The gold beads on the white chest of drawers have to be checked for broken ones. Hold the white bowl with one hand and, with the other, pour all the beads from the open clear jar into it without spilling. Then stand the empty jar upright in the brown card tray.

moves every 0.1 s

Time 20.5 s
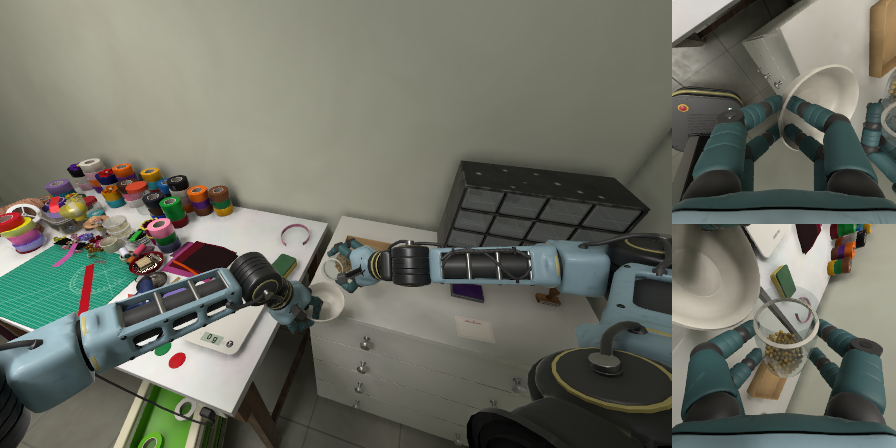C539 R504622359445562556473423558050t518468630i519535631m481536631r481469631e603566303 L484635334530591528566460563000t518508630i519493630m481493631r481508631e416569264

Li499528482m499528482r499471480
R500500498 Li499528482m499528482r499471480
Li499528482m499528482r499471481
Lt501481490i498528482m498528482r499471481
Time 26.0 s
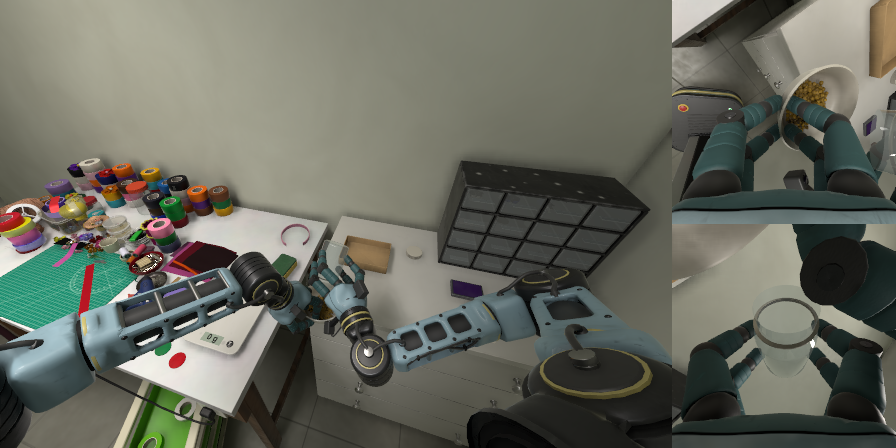C539 R499611351469498595421444473050t518468630i519535631m481536631r481469631e587589309 L484635334530591528566460563000t518508630i519493630m481493631r481508631e416569264

R512509517468500519500 Li498528482m498528482r498471481
R513508520462500523500 Li498528482m498528482r498471481
R514506521459500525500 Li498528482m498528482r498471481
R514503522458501527500 Li498528482m498528482r498471480
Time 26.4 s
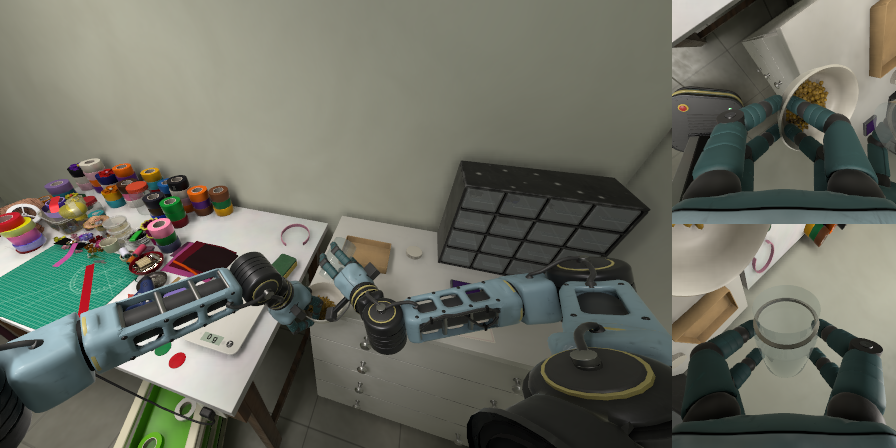C539 R503615358465528589438421501050t518468630i519535631m481536631r481469631e594580308 L484635334530591528566460563000t518508630i519493630m481493631r481508631e416569264

R514500524460503529500 Li498528482m498528482r498471480
R514498527463506531500 Li498528482m498528482r498471481
R514495532468510534500 Li498528482m498528482r498471481
R514493536472515537500 Li498528482m498528482r498471481
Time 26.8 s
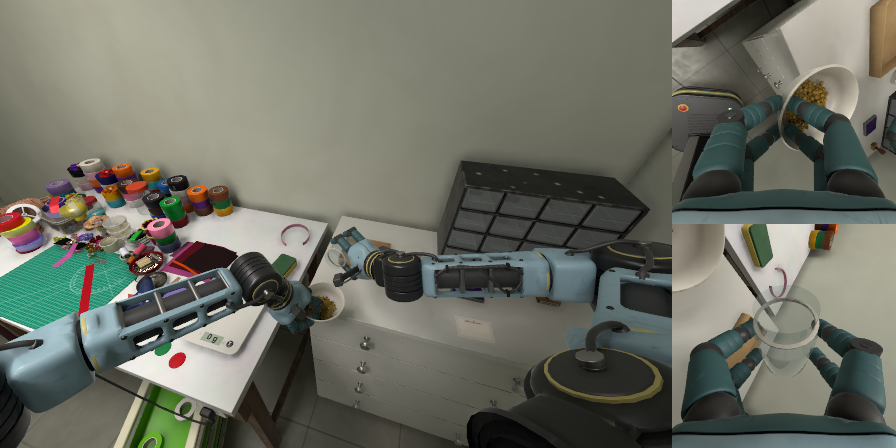C539 R507616366458547578465413534050t518468630i519535631m481536631r481469631e601569305 L484635334530591528566460563000t518508630i519493630m481493631r481508631e416569264

R514492540476519539500 Li498528482m498528482r498471480
R514493542478522539500 Li498528482m498528482r498471480
R514496543479524539500 Li498528482m498528482r498471481
R514501544479525539500e493505507 Li498528482m498528482r498471481
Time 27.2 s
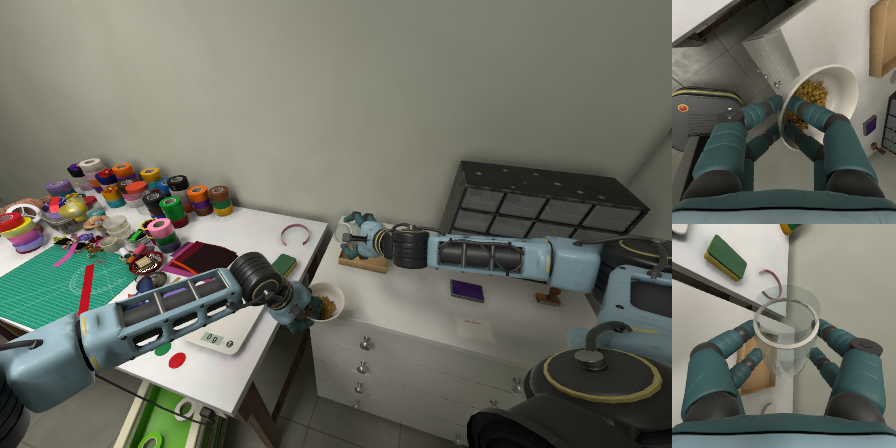C539 R512614381454548575519423561050t518469630i519535631m481536631r481469631e602568304 L484635334530591528566460563000t518508630i519493630m481493631r481508631e416569264

R514511544480525539500 Li498528482m498528482r498471481
R514522544480525539500 Li498528482m498528482r498471480
R514535544480525539500 Li498528482m498528482r498471480
R514544543480525538500 Li498528482m498528482r498471481
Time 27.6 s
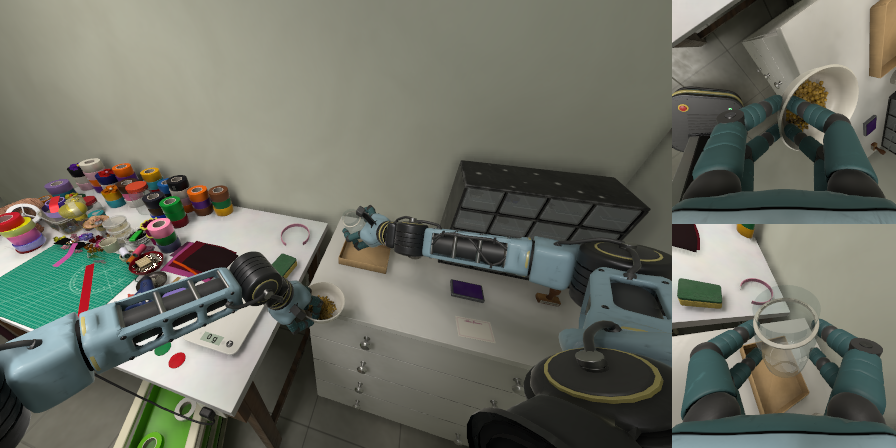C539 R516621396454546576564457564050t518469630i519535631m481536631r481469631e598572307 L484635334530591528566460563000t518508630i519493630m481493631r481508631e416569264

R513547539482523535500 Li498528482m498528482r498471481
R512544534484521531500 Li498528482m498528482r498471481
R509535525488516524500 Li498528482m498528482r498471480
R506525516491512516500 Li498528482m498528482r498471480
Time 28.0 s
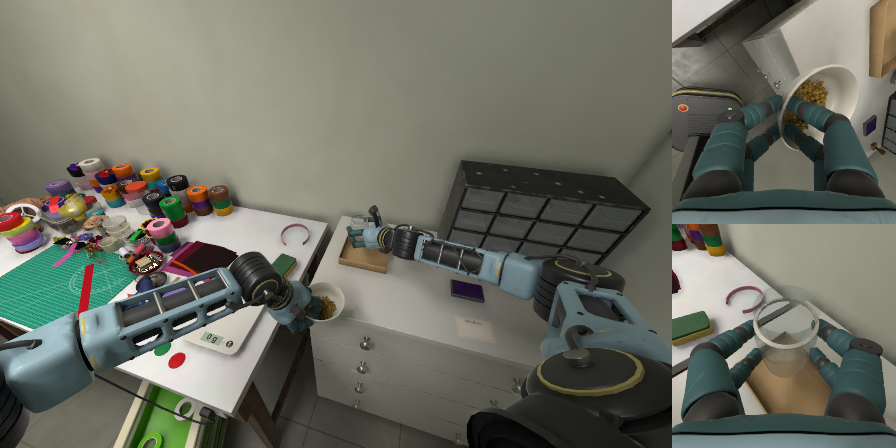C539 R519633407456544578584490553050t518469630i519535631m481536631r481469631e591583308 L484635334530591528566460563000t518508630i519493630m481493631r481508631e416569264

R503514508495507509500 Li498528482m498528482r498471481
R502508503 Li498528482m498528482r498471481
Li498528482m498528482r498471481
Li498528482m498528482r498471480
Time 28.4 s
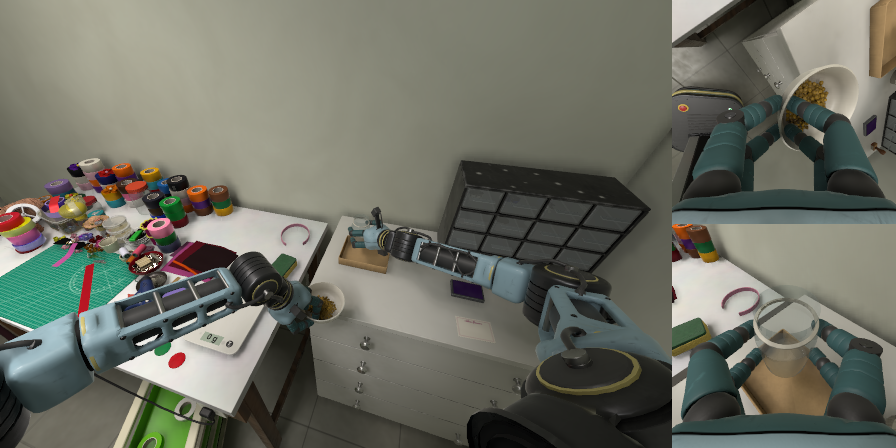C539 R521637409457544578588500548050t518469630i519535631m481536631r481469631e589586309 L484635334530591528566460563000t518508630i519493630m481493631r481508631e416569264

Li498528482m498528482r498471480
Li498528482m498528482r498471481
Li498528482m498528482r498471481
Li498528482m498528482r498471481
Li498528482m498528482r498471480
Li498528482m498528482r498471480
R499503498500500501500 Li498528482m498528482r498471481
R499508498 Li498528482m498528482r498471481
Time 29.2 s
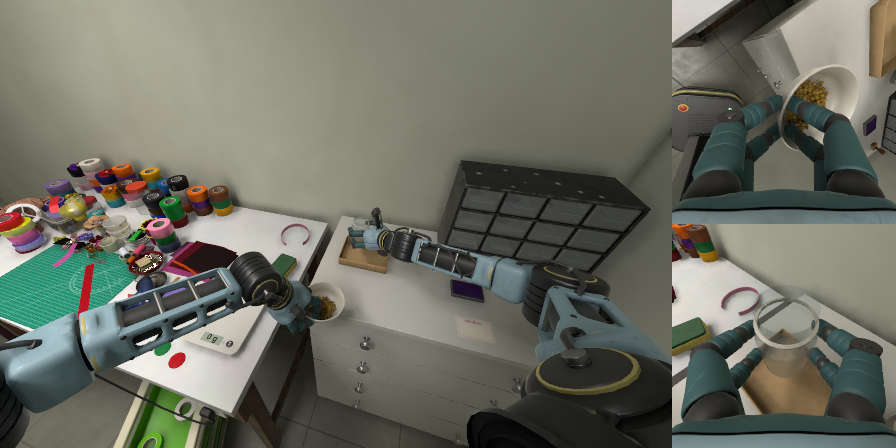C539 R520638409457544578587500548050t518469630i519535631m481536631r481469631e589587309 L484635334530591528566460563000t518508630i519493630m481493631r481508631e416569264

R499516498 Li498528482m498528482r498471481
R500522498500501500500 Li498528482m498528482r498471480
R500524498 Li498528482m498528482r498471480
R500522498 Li498528482m498528482r498471481
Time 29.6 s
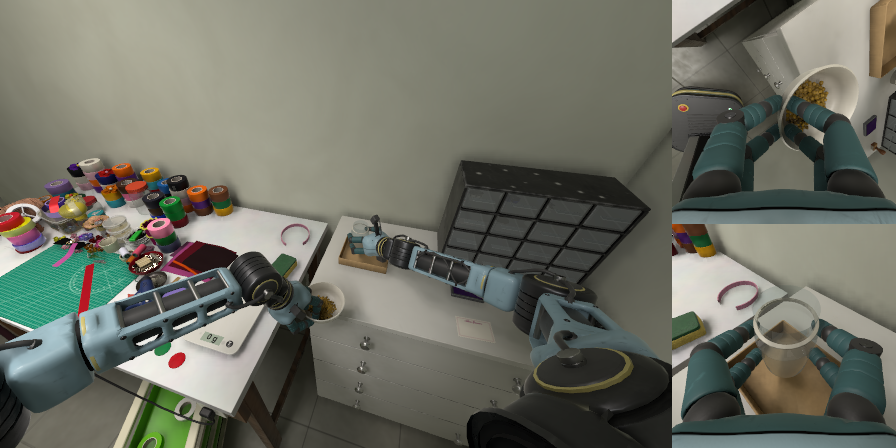C539 R520644409457544579588500548050t518469630i519535631m481536631r481469631e586591308 L484635334530591528566460563000t518508630i519493630m481493631r481508631e416569264

R500518498 Li498528482m498528482r498471481
R500513498 Li498528482m498528482r498471481
R500508498501500500500 Li498528482m498528482r498471480
R500504499 Li498528482m498528482r498471480
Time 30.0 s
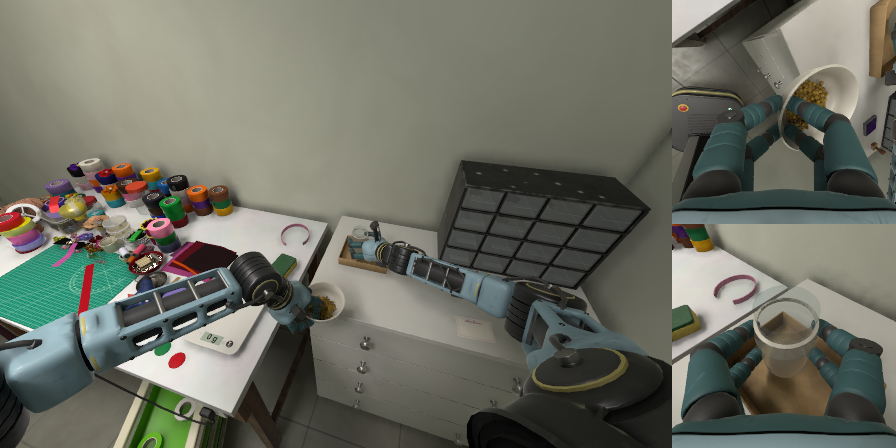C539 R520649409457544579588500548050t518469630i519535631m481536631r481469631e584595307 L484635334530591528566460563000t518508630i519493630m481493631r481508631e416569264

Li498528482m498528482r498471481
Li498528482m498528482r498471481
Li498528482m498528482r498471481
Lt502482490i498528482m498528482r498471480
Li498528482m498528482r498471480
Li498528482m498528482r498471481
Rt500511498i500481497m500481497r500518496 Li498528482m498528482r498471481
Rt500501500i500499500m500499500r500499500 Li498528482m498528482r498471481
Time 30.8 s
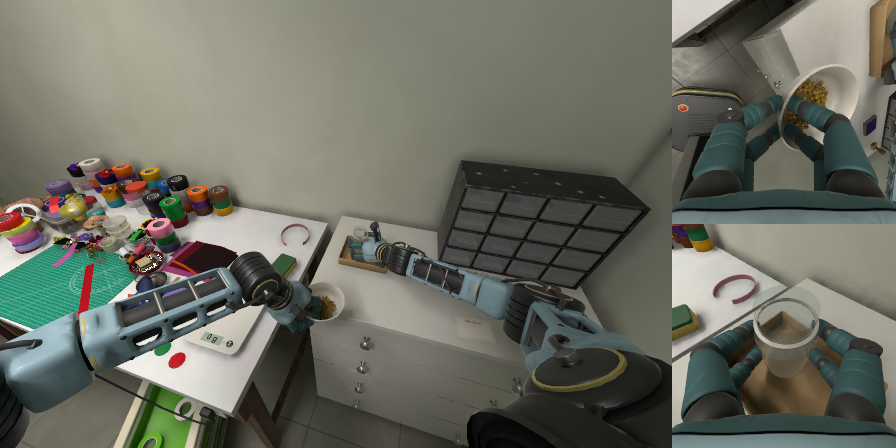C539 R520649410457544579588500548050t518468630i519535631m481536631r481469631e583596307 L484635334530591528566460563000t519508630i519493630m481493631r481508631e416569264

R500498498t500498500i500502500m500502500r500498500 Li498528482m498528482r498471481
Rt500496500i500504500m500504500r500496500 Li498528482m498528482r498471481
R500496498t500489500i500510500m500510500r500489500 Lt501481490i498528482m498528482r498471481
R500493497t500486501i500512500m500512500r500487500 Li498528482m498528482r498471481
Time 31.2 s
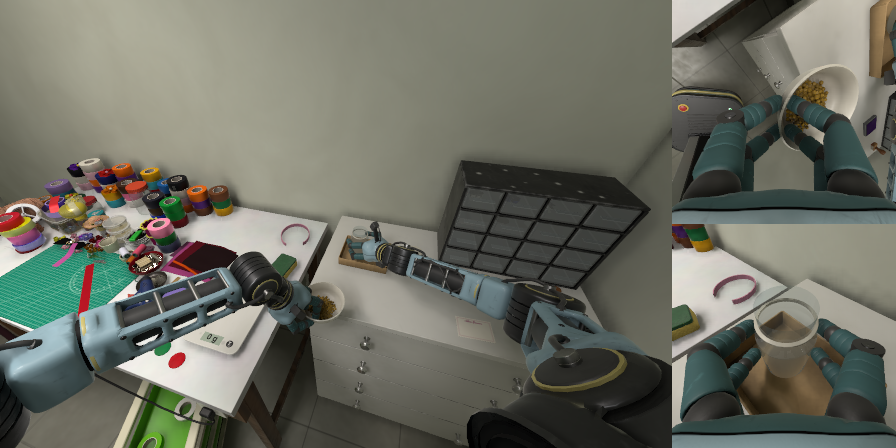C539 R520649409457544579588500548058t518465630i519539631m481540631r481465631e583595306 L484635334530591528566460563000t519508630i519493630m481493631r481508631e416569264

R501488496t500491501i500506500m500506500r500490500 Li498528482m498528482r498471481
R502482494m500501499r500495500 Li498528482m498528482r498471481
R503474491i500499500 Li498528482m498528482r498471481
R506467487m500499500 Li498528482m498528482r498471481
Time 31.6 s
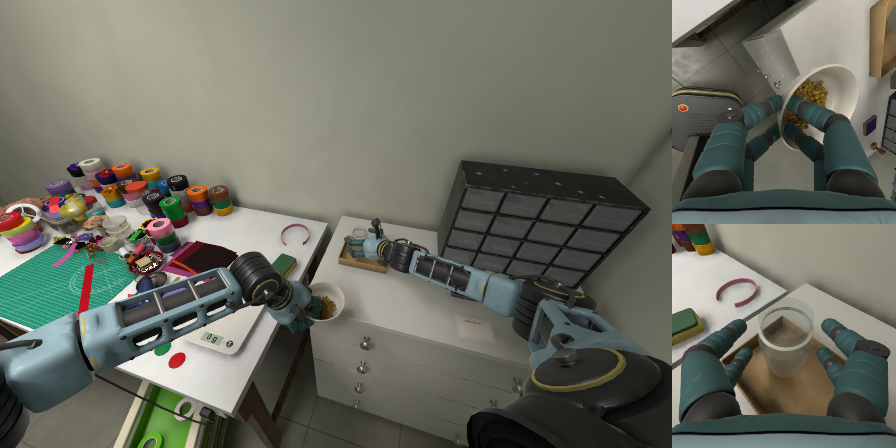C539 R521644408457544579588500548077t518454631i519547631m481547631r481454631e587593306 L484635334530591528566460563000t519508630i519493630m481493631r481508631e416569264

R510458480 Li498528482m498528482r498471481
R515449472e537465487 Li498528482m498528482r498471481
R515446465497499499500e539454486 Li498528482m498528482r498471481
R511449462492496498500e533444491 Li498528482m498528482r498471481
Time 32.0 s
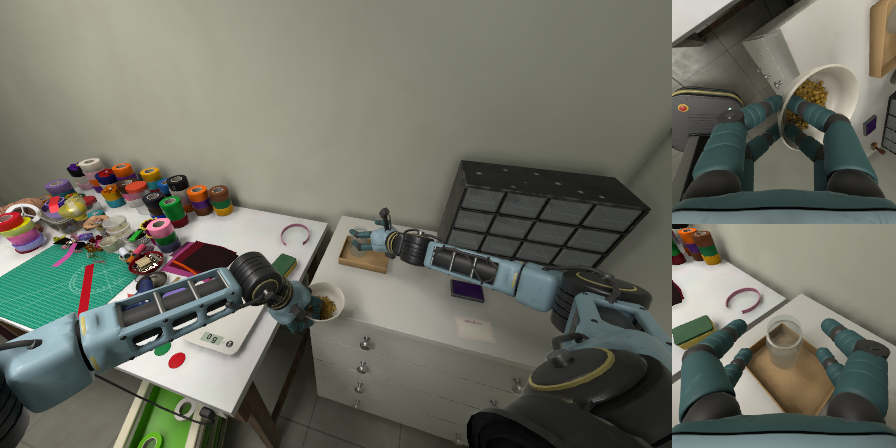C539 R525630401457544579588500547076t518454631i519547631m481546631r481454631e598582303 L484635334530591527566460563000t519508630i519493630m481493631r481508631e416569264

R505460464484493495500e523448495 Li498528482m498528482r498471481
R498475468476490492500e510462502 Li498528482m498528482r498471481
R491487469470488491500 Li498528482m498528482r498471481
R484493468465485490500 Li498528482m498528482r498471481
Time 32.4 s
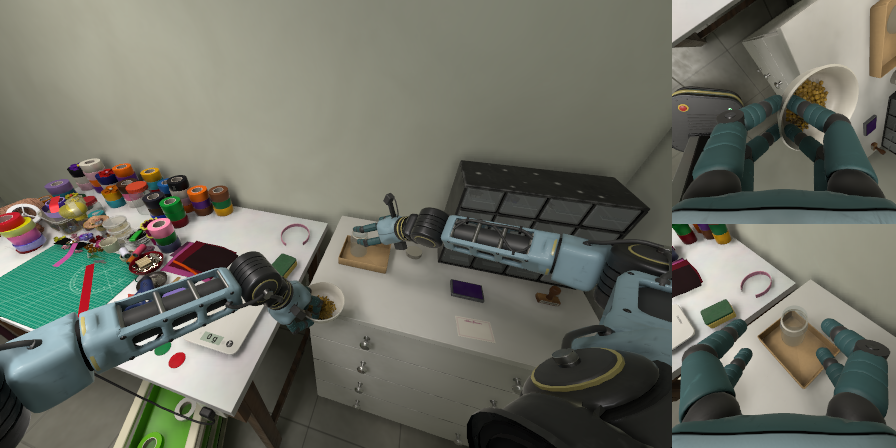C539 R526621391456563564585504553076t518454631i519547631m481546631r481454631e603569303 L484635334530591528566460563000t519508630i519493630m481493631r481508631e416569264

R480495466462483490500 Li498528482m498528482r498471481
R476496463461482490500 Li498528482m498528482r498471481
R473496459461482490500 Li498528482m498528482r498471481
R470497455461482489500 Li498528482m498528482r498471481
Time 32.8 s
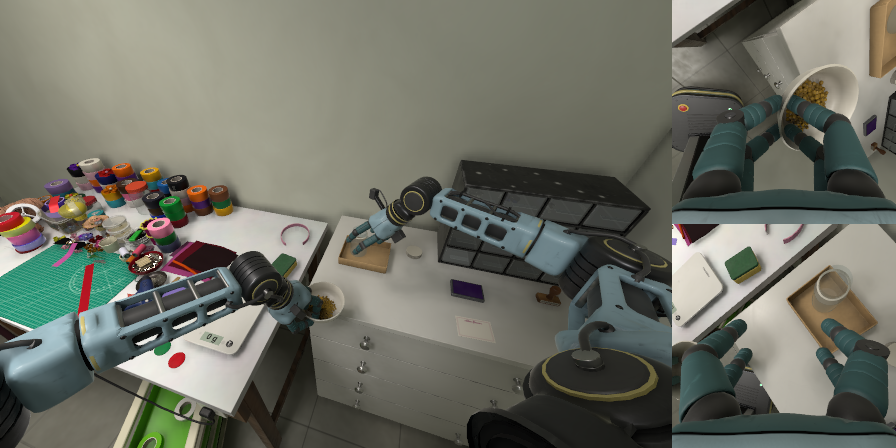C539 R520621380457586526576519562076t518454631i519547631m481546631r481454631e596573309 L484635334529591528566460563000t519508630i519493630m481493631r481508631e416568264

R468497450463483489500 Li498528482m498528482r498471481
R465498445466484490500 Li498528482m498528482r498471481
R467498447472487491500e462507520 Li498528482m498528482r498471481
R473499456479491493500 Li498528482m498528482r498471481
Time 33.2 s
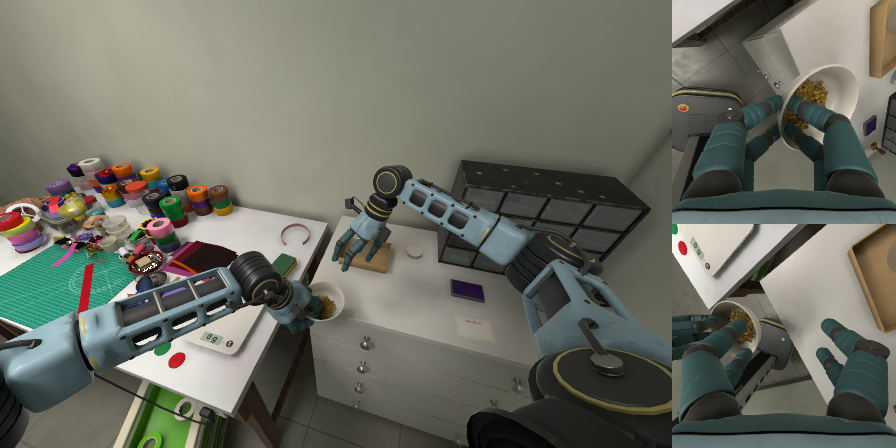C539 R510621363466593485568536564076t518454631i519547631m481546631r481454631e583578317 L484635334530591528566460563000t519508630i519493630m481493631r481508631e416568264

R482498469487495496500 Li498528482m498528482r498471481
R489499481493497498500 Li498528482m498528482r498471481
R494499489 Lt500482490i498528482m498528482r498471481
Li498528482m498528482r499471481
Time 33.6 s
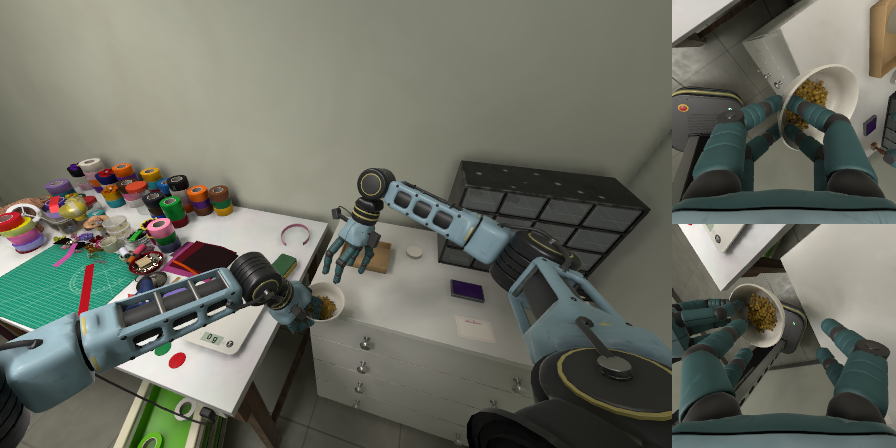C539 R506621355470592473566540563076t518454631i519547631m481546631r481454631e579579319 L484635334530591528566460563000t519508630i519493630m481493631r481508631e416569264

R498499497499500500500 Li499528482m499528482r499471481
Li499528482m499528482r499471481
Li499528482m499528482r499471481
Li499528482m499528482r499471481
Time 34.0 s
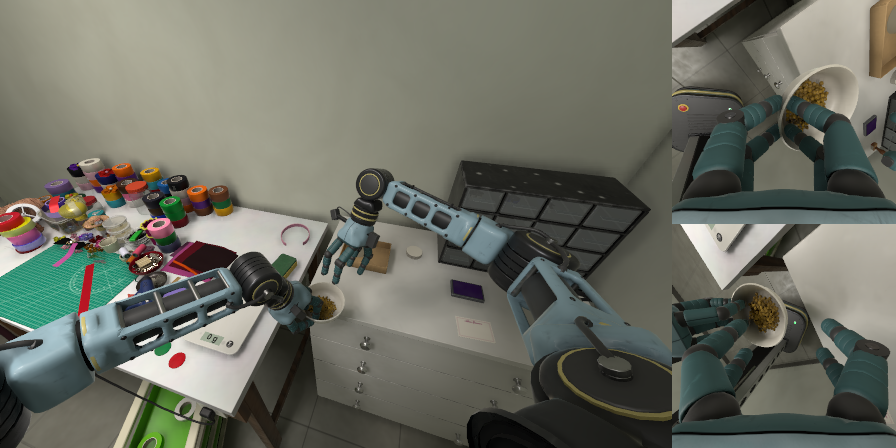C539 R505621355470591472566541563076t518454631i519547631m481546631r481454631e578579319 L484635334530591528566460563000t518508630i519493630m481493631r481508631e416569264

Rt500504500i500495500m500496500r500505500 Li499528482m499528482r499471481
R500501498 Li499528482m499528482r499471481
R499503497t500505500i500495500m500496500r500505500 Li499528482m498528482r499471481
R498506496t500505500i500495500m500496500r500505500 Li498528482m498528482r499471481
R497509495t500505500i500495500m500495500r500505500 Li498528482m498528482r499471481
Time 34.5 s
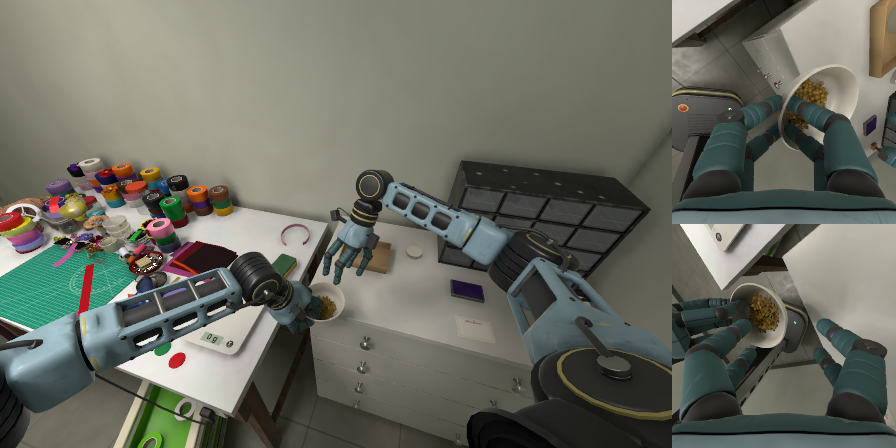C539 R505622354470591472566541563066t518459631i519541631m481542631r481459631e578579319 L484635334530591528566460563000t518508630i519493630m481493631r481508631e416569264

R496512494t500505500i500495500r500505500 Li498528482m498528482r499471481
R496513493t500505500i500495500m500495500r500505500 Li498528482m498528482r499471481
R496514493t500505500i500495500m500495500r500505500 Li498528482m498528482r498471481
R496514494t500505500i500495500m500495500r500505500 Li498528482m498528482r498471481
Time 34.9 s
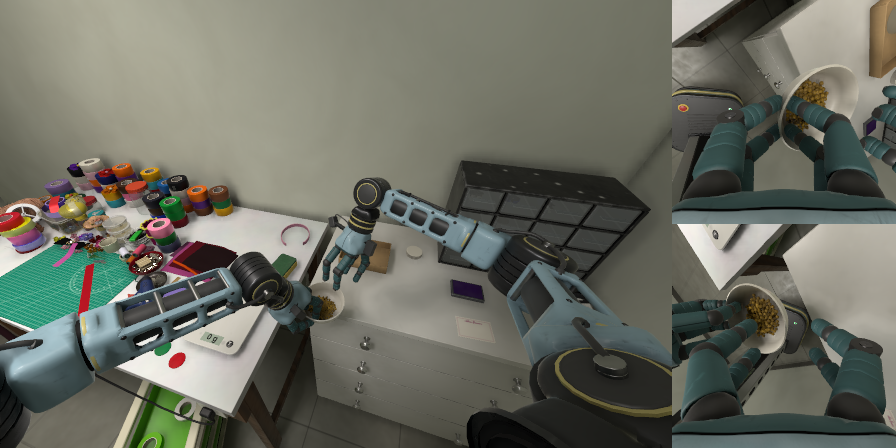C539 R504626353470591472566541563054t518465631i519536631m481537631r481465631e578581318 L484635334530591528566460563000t518508630i519493630m481493631r481508631e416569264

R496513494t500505500i500495500m500495500r500505500 Li498528482m498528482r498471481
R496512495t500505500i500495500m500495500r500505500 Li498528482m498528482r498471481
R496510495t500505500i500495500m500495500r500505500 Li498528482m498528482r498471481
R497509495t500505500i500495500m500495500r500505500 Li498528482m498528482r498471481
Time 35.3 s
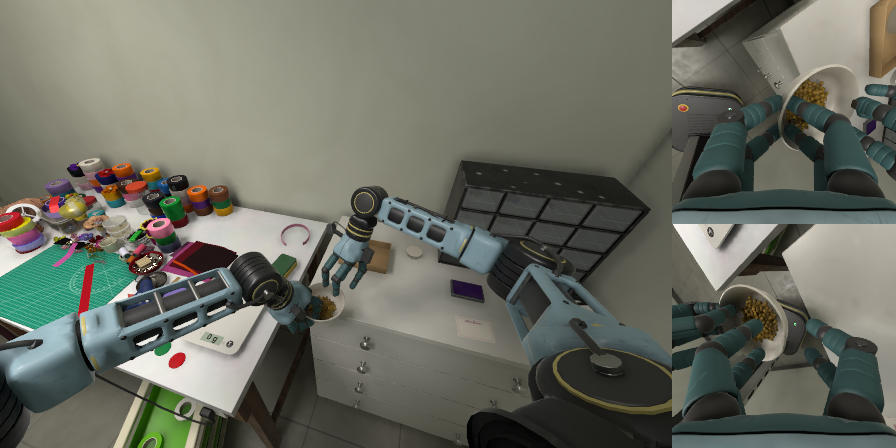C539 R503630351470591472566541563042t518471631i519530631m481531631r481470631e578582318 L484635334530591528566460563000t518508630i519493630m481493631r481508631e416569264

R497507496t500506500i500495500m500495500r500505500 Li498528482m498528482r498471481
R497507496t500506500i500495500m500494500r500505500 Li498528482m498528482r498471481
R497506497t500506500i500495500m500494500r500505500 Li498528482m498528482r498471481
R498507496t500506500i500495500m500494500r500505500 Li498528482m498528482r498471481
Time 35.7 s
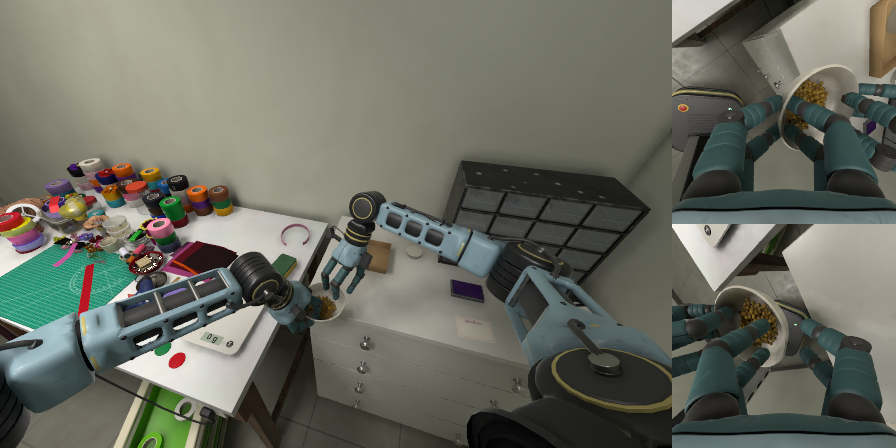C539 R502633351470591472566541563029t518479631i519524631m481525631r481476631e578583317 L484635334530591528566460563000t518508630i519493630m481493631r481508631e416569264

R498506496t500506500i500495500m500494500r500505500 Li498528482m498528482r498471481
R498506496t500506500i500495500m500494500r500505500 Li498528481m498528482r498471480
R498505497t500506500i500495500m500494500r500505500 Li498528481m498528482r498471480
R498504497t500506500i500495500m500494500r500505500 Li498528482m498528482r498471481
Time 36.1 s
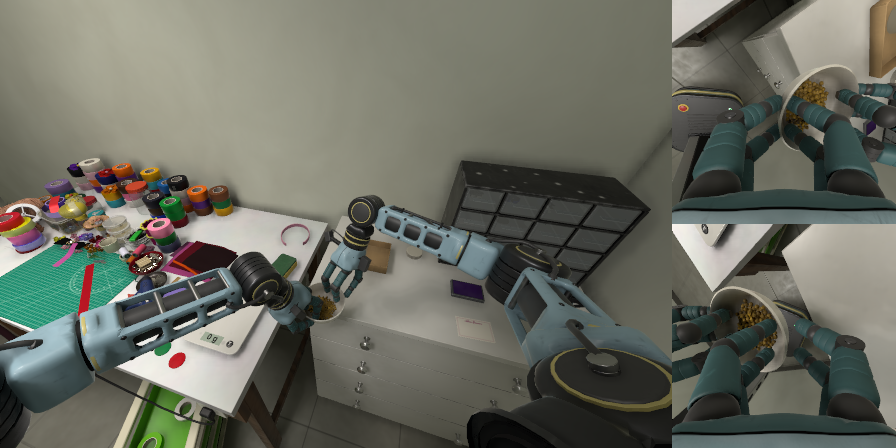C539 R501635350470591472566541563016t518486631i519519631m481518631r481482631e577584317 L484635334530591528566460563000t518508630i519493630m481493631r481508631e416569264

Rt500506500i500495500m500494500r500505500 Li498528482m498528482r498471481
Rt500506500i500495500m500494500r500505500 Li498528482m498528482r498471481
Rt500500499i500495500m500494500r500505500 Li498528482m498528482r498471481
Rt500499499i500495500m500494500r500505500 Li498528482m498528482r498471481
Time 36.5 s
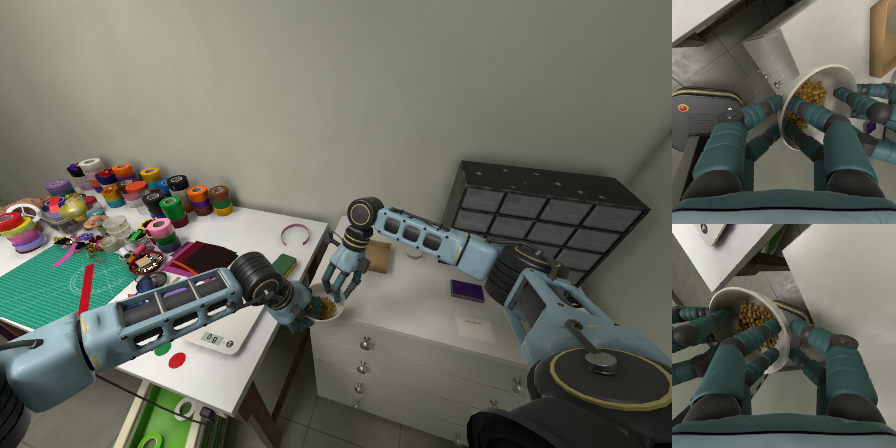C539 R501636350470591472566541563006t518491632i519513631m481511631r481487631e577585317 L484635334529592527566460563000t518508630i519493630m481493630r481508631e416569264

Ri500495500m500494500r500505500 Li498528482m498528482r498471481
Ri500495500m500494500r500503500 Li498528482m498528482r498471481
R500499499i500495500m500499499r500500499 Li498528482m498528482r498471481
Rt500503499i500496498m500494497r500506497 Li498528482m498527482r498471480
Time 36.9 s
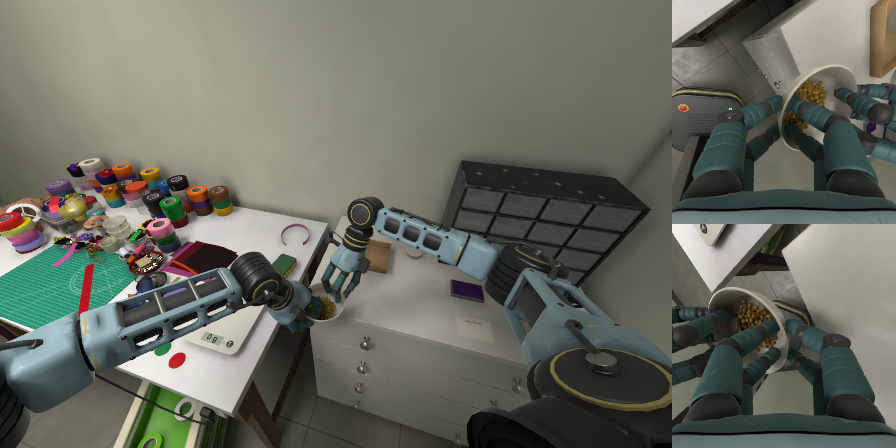C539 R501636350470591472566541563003t518489631i519508632m481508632r481488632e577584317 L484635334529592527567460563000t518508630i519493630m481493631r481508631e416569264

Rt500511495i500485492m500482491r500519491 Li498528482m498527482r498471480
Rt500518491i500475485m500473484r500529484 Li498528482m498528482r498471481
Rt500520489i500472482m500470480r500532480 Li498528482m498528482r498471481
Li498528482m498528482r498471480
Li498528482m498528482r498471480
Li498528482m498528482r498471481
Lt501489495i499517491m499516491r499483491
Lt500499499i500502499m500502499r500498499
L500498498t500502500i500498500m500498500r500502500
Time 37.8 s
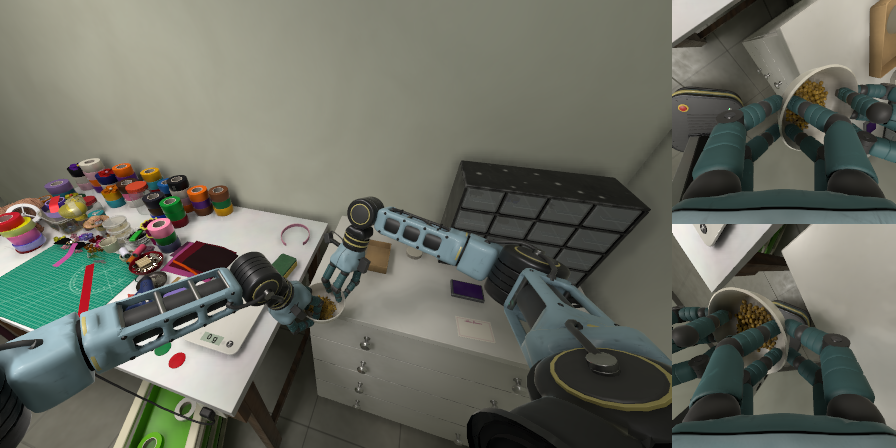C539 R501636350471591472566541563000t518491630i519506630m481506631r481491631e577585317 L484635334529591528566460563001t518510630i519492631m481492631r481509631e416569264

Lt500504500i500496500m500496500r500504500
L500497499t500509500i500490500m500490500r500509500
Lt500517500i500482500m500482500r500517499
L499496498t500512500i500486500m500486500r500513500
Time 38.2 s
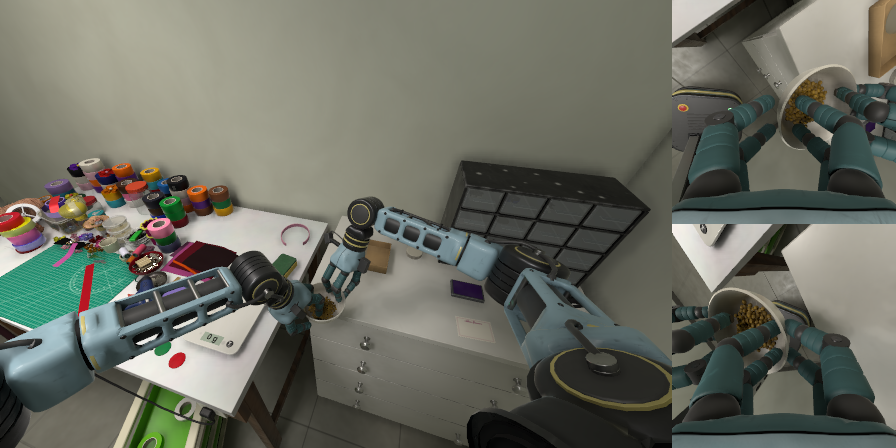C539 R501636350470591472566541563000t518491630i519506630m481506631r481491631e577584317 L484635334530591528566460563027t518522631i519479631m481479631r481521631e416568264

L498495497t500506500i500492500m500492500r500507500
L496490495r500502500
L494483493
L490472490
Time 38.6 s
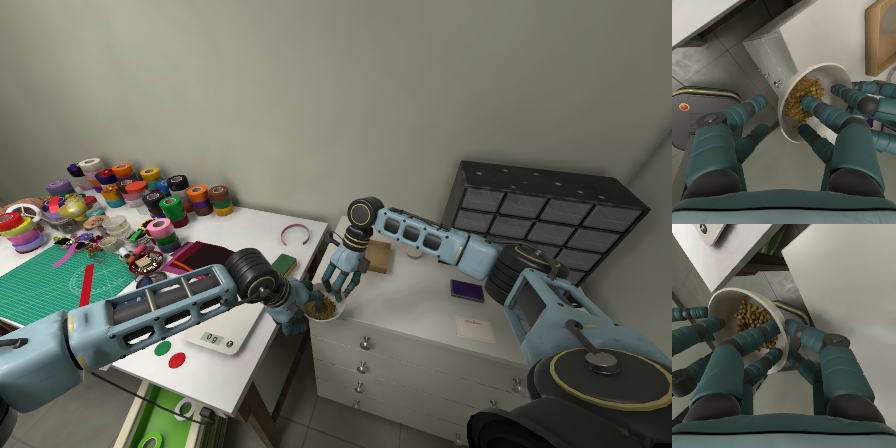C539 R501636350470591472566541563000t518491630i519506630m481506631r481491631e577584317 L483631333530591528566459563034t518525631i519475631m481475631r481525631e415567263

R501499499 L486460486
R504500502500501500500 L483450483e478472489
R509501506500502500500 L481443481
R515503512500504500500 L482445481
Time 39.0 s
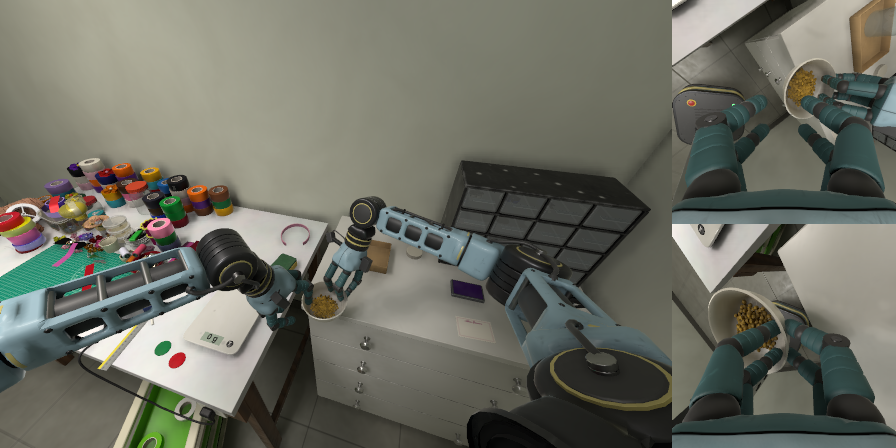C539 R503636351470591472567541562000t518491630i519506630m481506631r481491631e578584317 L478616328530591528566459563034t518525631i519475631m481475631r481525631e408559260

R523505518500507500500 L485454485
R531508524501509500500 L490468489
R538510530501511500500
R542511533501512499500 L498492496
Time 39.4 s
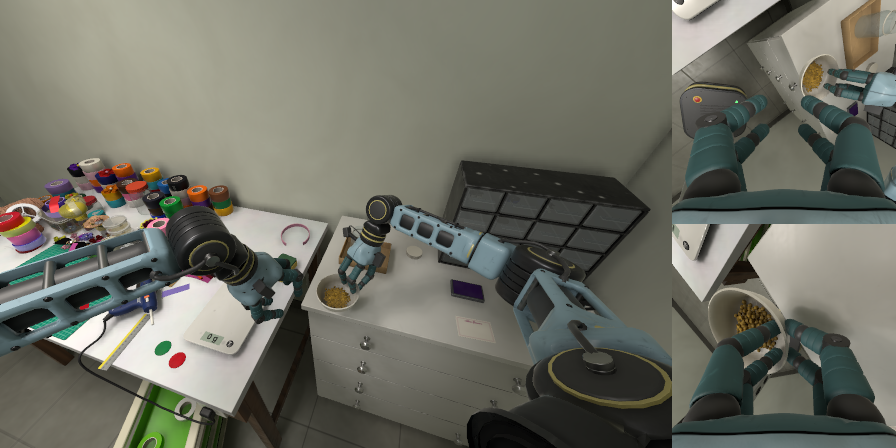C539 R511638358468591475572541556000t518491630i519506630m481506631r481491631e581583316 L475606325530591528566459563034t518525631i519475631m481475631r481525631e403553257

R542512533500512499500 L499497498500500500500
R538514531500511500500 L499499498
R532517525500509500500
R524520518501507500500
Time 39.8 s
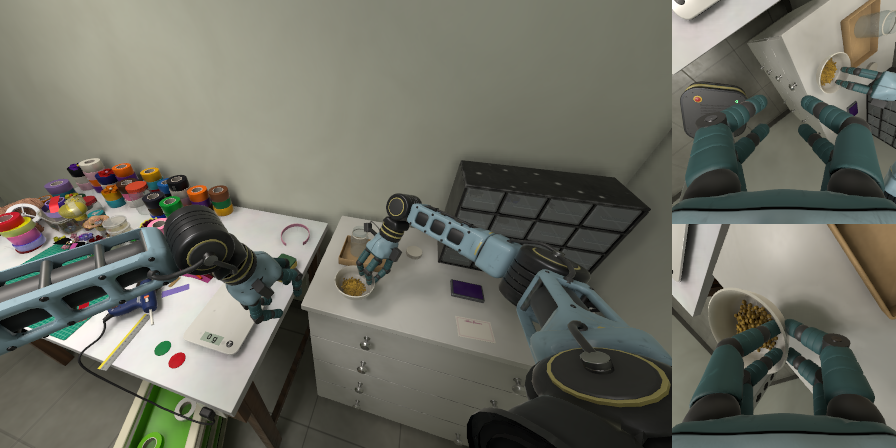C539 R523643369465591478578541547000t518491630i519506630m481506631r481491631e582583315 L474605325530591528566459563034t518525631i519475631m481475631r481525631e403553256

R516521512e494503502
R509521506501503499500
R505520502
R502517500
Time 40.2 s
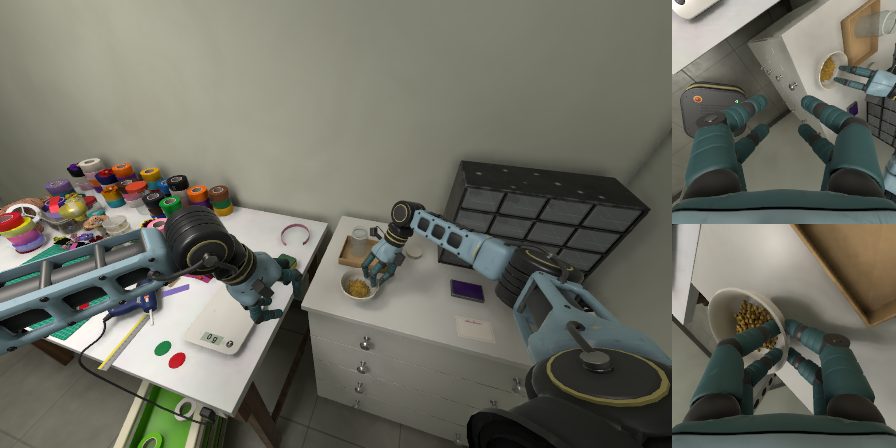C539 R528651372464591480580541543000t518491630i519506630m481506631r481491631e581585315 L474606325530591528566459563034t518525631i519475631m481475631r481525631e403553256

R501513499
R500508499
R500505499
R499502498
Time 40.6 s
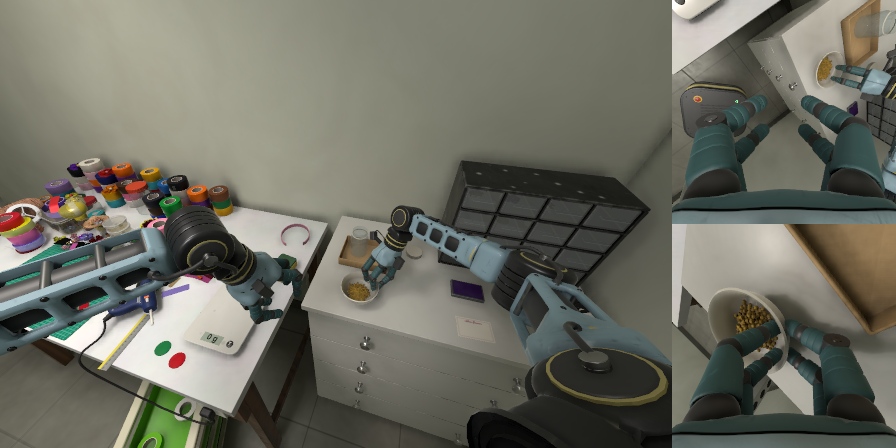C539 R528654372465592481581540543000t518491630i519506630m481506631r481491631e580586315 L474606325530591528566459563034t518525631i519475631m481475631r481525631e403553256

hold
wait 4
Rt501510495i500484491m500482491r500518491
R500498499t500501499i500498499m500498499r500502499
Rt500498500i500502500m500502500r500498500
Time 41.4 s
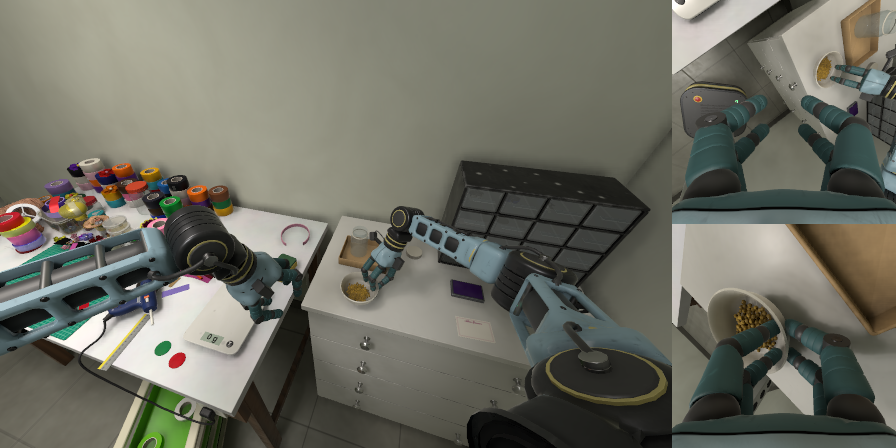C539 R528654372465592481581540543000t518490630i519507630m481507631r481490631e580586315 L474606325530591528566459563034t518525631i519475631m481475631r481525631e403553256

R500497499t500497500i500504500m500504500r500496500
Rt500491500i500511500m500512499r500492499
R500496498t500483500i500519500m500520499r500484499
R501495499t500488501i500515500m500515500r500488500
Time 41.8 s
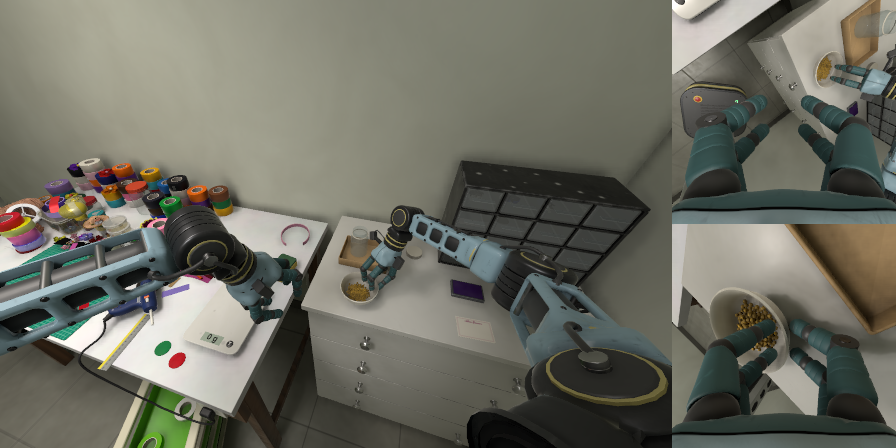C539 R528654372465592481581540543014t518484630i519514631m481514631r481484631e580586315 L474606325530591528566459563034t518525631i519475631m481475631r481525631e403553256

R502492500t500494501i500508500m500508500r500493500
R506485502m500501500
R509477504
R514464506
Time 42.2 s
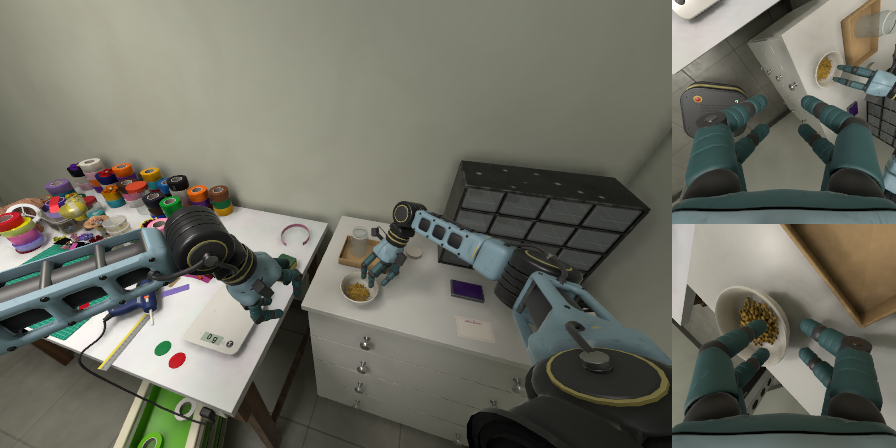C539 R529650373465592481581540543034t518474631i519525631m481525631r481475631e581584315 L474606325530591528566459563034t518525631i519475631m481475631r481525631e403553256

R518453508
R521444510
R522442510
R518450509
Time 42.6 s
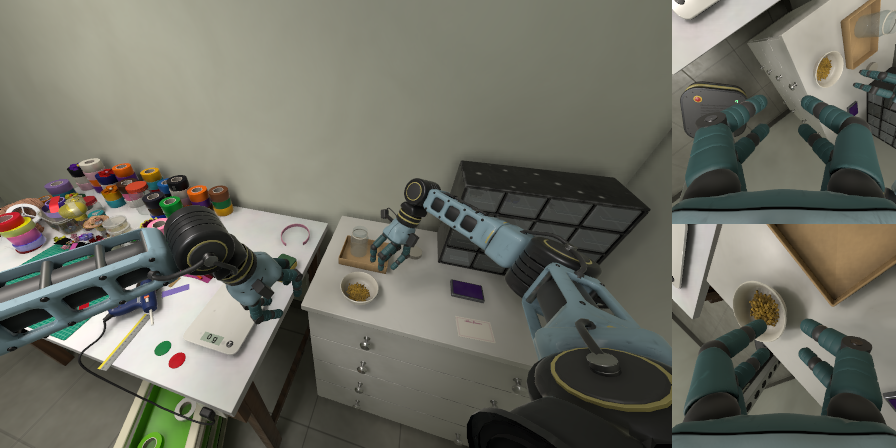C539 R535637376465592481581540543034t518475631i519525631m481525631r481475631e584579316 L474606325530591528566459563034t518525631i519475631m481475631r481525631e403553256

R514462506
R508477503
hold
hold
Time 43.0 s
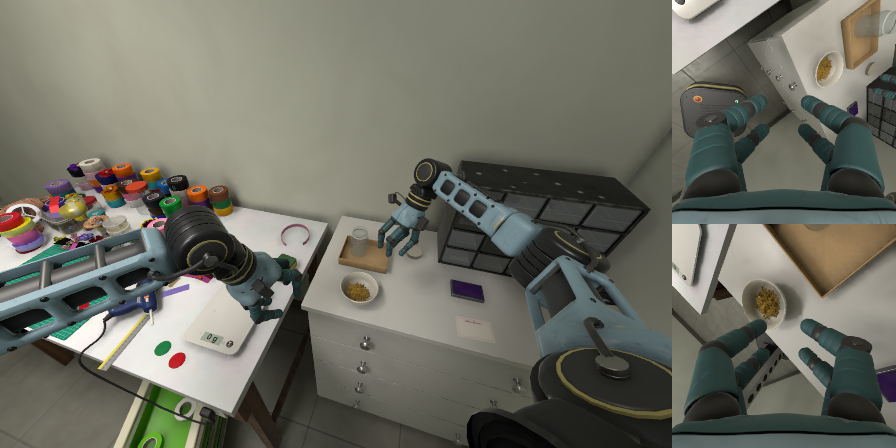C539 R539625378465592481581540543034t518475631i519525631m481525631r481475631e585575316 L474606325530591528566459563034t518525631i519475631m481475631r481525631e403553256

hold
hold
hold
hold
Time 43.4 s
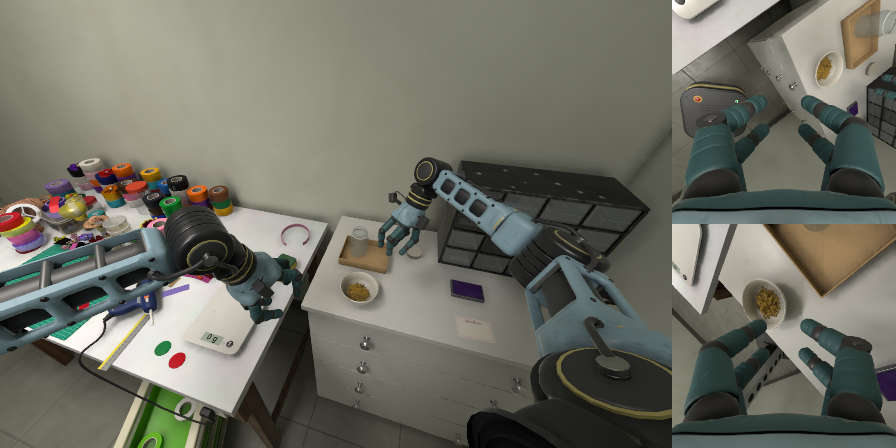C539 R539624379465592481581540543034t518475631i519525631m481525631r481475631e585575317 L474606325530591528566459563034t518525631i519475631m481475631r481525631e403553256

hold
hold
hold
hold
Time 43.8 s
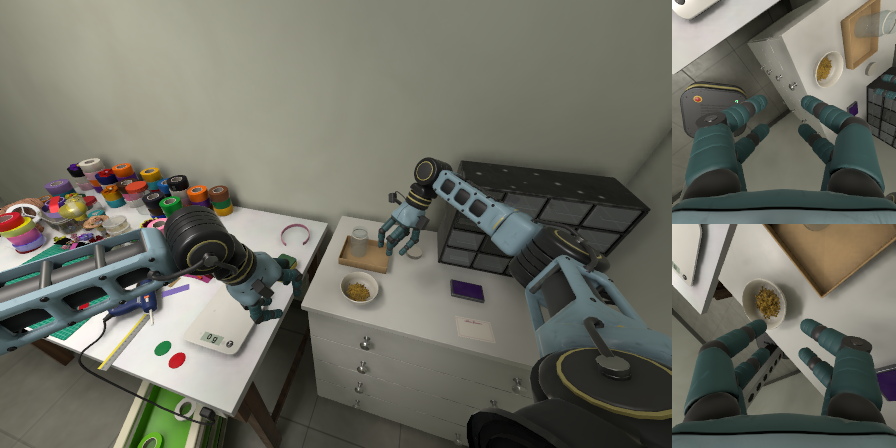C539 R539625379465592481581540543034t518475631i519525631m481525631r481475631e585575317 L474606325530591528566459563034t518525631i519475631m481475631r481525631e403553256

done
